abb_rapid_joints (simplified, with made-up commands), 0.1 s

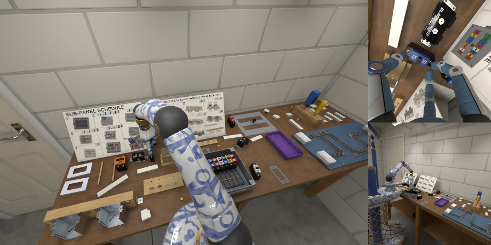R joints -20 47 0 76 0 57 21, 585 194 962, 0 0 -100, 100 -1 0, 40, tips 0 -60 147, 10 6 147, -10 6 147. Torso joints 593. Base. Camera 21 130 1624, 72 -18 -67, -25 -97 0
MoveAbsJ [-20.2,46.5,0.1,76.4,0.0,57.3,21.0], v10, fine, tool0;
g_MoveTo 39.7;
Set_thumb [0.0,-60.0,146.7];
Set_index [9.9,6.3,146.6];
Set_middle [-10.1,6.2,146.6];
Set_torso [593.1];
Set_base [0.0,0.0,0.0];

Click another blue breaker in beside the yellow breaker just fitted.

MoveAbsJ [-20.2,47.8,0.1,77.2,0.0,55.0,21.0], v150, fine, tool0;
g_MoveTo 40.1;
Set_index [9.8,6.2,146.6];
Set_middle [-10.1,6.1,146.6];
